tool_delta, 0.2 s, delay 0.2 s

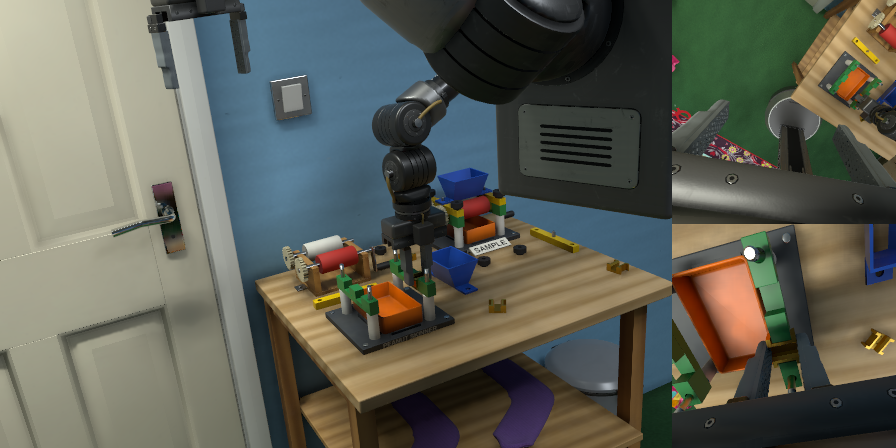R 92 524 1114, 0 100 0, 91 0 41, 27. L -189 93 926, 0 100 0, 71 0 70, 110. Base. Camera 611, -4 34 94, 99 12 0

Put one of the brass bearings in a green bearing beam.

R500500500500500500523 L500500500
